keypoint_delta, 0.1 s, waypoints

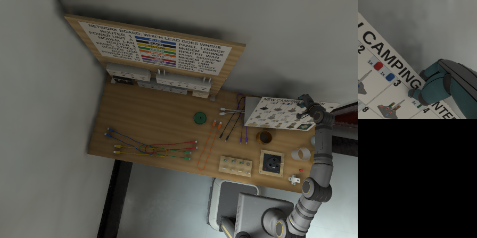R 658 1090 304, 1 100 8, 10 -8 99, 0, tips 12 32 103, 18 42 104, 3 43 103. Base. Camera 1356, 1 98 19, 100 -1 0

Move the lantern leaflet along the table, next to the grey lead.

R500503502499499505499498505t504532482i498482489m501486490 B500499500
